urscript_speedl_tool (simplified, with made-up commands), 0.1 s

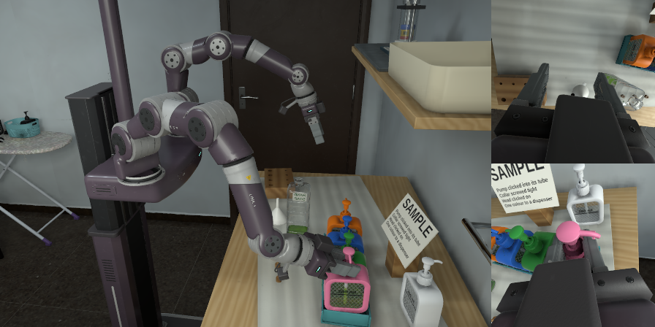R 226 565 703, 88 44 18, 16 9 -98, 31. L 243 431 1225, 34 94 -5, -16 0 -99, 72. Base. Camera 742, -1 40 92, 100 3 0

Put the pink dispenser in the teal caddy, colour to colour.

right: speedl(in_tool([-0.006, -0.027, 0.014, -0.13, -0.08, -0.24]), a=5)
right: rq_move(255)
left: speedl(in_tool([0.000, 0.000, 0.000, 0.00, 0.00, 0.00]), a=5)
left: rq_move(59)
set_base([0.000, 0.000, 0.00])
